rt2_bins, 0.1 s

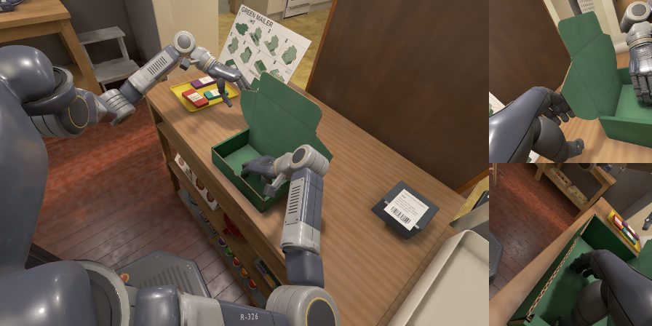R 481 16 876, 0 2 -100, -30 95 2, 88, tips 15 -5 124, 21 98 125, 4 98 125, -13 99 122, -28 99 105. L 548 274 998, 15 -41 -90, -72 57 -39, 36, tips 15 -22 124, 21 -72 125, 4 -73 126, -12 -73 121, -27 -75 109. Base. Camera 204 -292 1485, 37 51 -77, 86 -51 7

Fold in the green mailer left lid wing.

0 128 128 128 128 128 128 60 128 128 128 128 128 128 128 128 128 128 128 128 128 128 128 121 125 129 125 129 128 160 128 128 128 128 128 128 128 128 128 128 128 128 128 128 128 128 128 128
